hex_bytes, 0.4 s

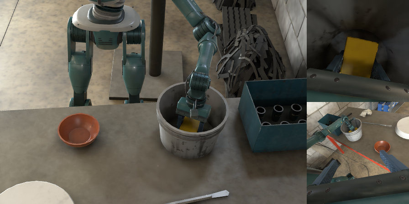R -308 821 1328, 64 59 -49, -63 4 -78, 110. L 171 1207 1007, -10 96 -25, -93 0 38, 63. Camera 1257, 3 72 69, 100 -4 0

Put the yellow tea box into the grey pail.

8008018008008008000007F480F86E80080080086F
